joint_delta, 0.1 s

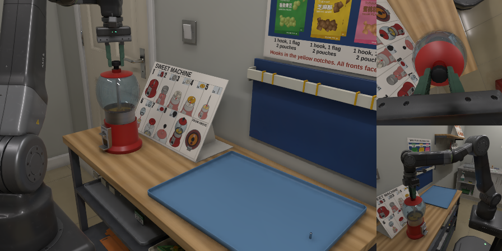R joints -44 38 54 0 88 -22, 527 361 316, 0 0 -100, -91 41 0, 30. Torso joints 455. Base. Camera -74 -699 560, 61 70 -37, 75 -66 0

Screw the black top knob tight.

R502501497504502763470 B500500500
